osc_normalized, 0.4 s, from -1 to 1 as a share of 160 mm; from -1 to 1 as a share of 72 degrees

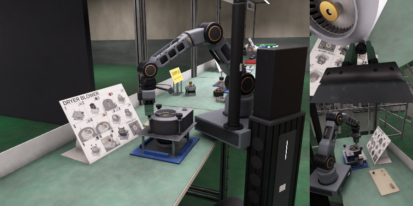R 133 494 197, 0 -1 -100, -89 46 0, 26. Base. Camera -864 1072 550, 82 -50 -26, -53 -85 -3

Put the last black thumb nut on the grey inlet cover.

[0.000, 0.001, -0.006, 0.002, -0.002, -0.085, 1.00, 0.000, 0.000, 0.000]
